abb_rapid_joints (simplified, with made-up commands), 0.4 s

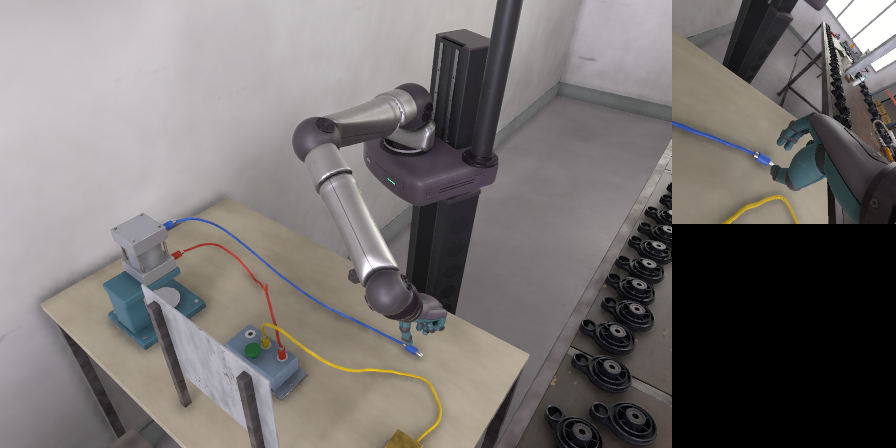R joints -23 83 63 68 143 -83 57, 293 423 63, -2 5 -100, -95 -32 0, 30, tips 15 24 124, 23 69 125, 7 69 125, -10 41 66, -21 39 60. Torso joints 766. Base. Camera 736 955 861, -35 -72 -60, -90 45 -1
MoveAbsJ [-23.4,83.0,62.7,68.4,143.1,-82.6,57.3], v10, fine, tool0;
g_MoveTo 30.3;
Set_thumb [15.0,24.0,124.4];
Set_index [23.5,69.3,125.4];
Set_middle [6.7,69.4,125.1];
Set_ring [-9.6,40.6,65.9];
Set_little [-21.1,38.8,59.7];
Set_torso [766.1];
Set_base [0.0,0.0,0.0];

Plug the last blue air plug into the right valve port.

MoveAbsJ [-22.9,86.0,60.8,67.8,140.8,-81.8,53.5], v80, fine, tool0;
g_MoveTo 30.1;
Set_thumb [14.9,24.1,124.4];
Set_index [23.7,70.1,125.0];
Set_middle [6.7,69.2,125.0];
Set_ring [-9.6,40.6,66.1];
Set_little [-20.8,39.0,59.1];
